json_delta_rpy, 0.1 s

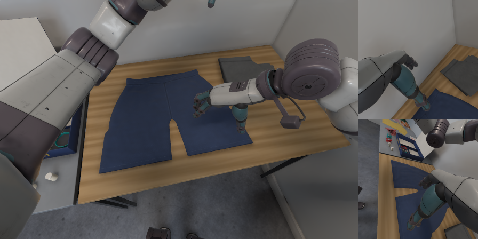R 460 -62 220, -1 1 -100, 27 96 0, 119, tips 21 -14 152, 30 130 154, 6 130 155. L 832 14 412, 0 0 -100, -100 0 0, 119, tips 22 14 152, 30 -130 154, 6 -130 154. Base. Head 10 58. Camera 184 12 646, 52 9 -85, 17 -98 0

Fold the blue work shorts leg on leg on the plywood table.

{"right": {"position": {"x": -3.4, "y": 10.9, "z": -1.2}, "rotation": {"roll": 0.0, "pitch": 0.0, "yaw": 0.6}, "grip": 0.96, "thumb": {"thumb_x": 0.0, "thumb_y": 3.6, "thumb_z": 0.5}, "index": {"index_x": 0.0, "index_y": -3.2, "index_z": 0.6}, "middle": {"middle_x": 0.0, "middle_y": -3.6, "middle_z": 0.0}}, "left": {"position": {"x": -3.1, "y": 8.8, "z": -3.5}, "rotation": {"roll": 0.0, "pitch": 0.0, "yaw": -1.0}, "grip": 0.96, "thumb": {"thumb_x": 0.0, "thumb_y": -3.6, "thumb_z": 0.5}, "index": {"index_x": 0.0, "index_y": 3.7, "index_z": 0.6}, "middle": {"middle_x": 0.0, "middle_y": 3.5, "middle_z": 0.0}}}
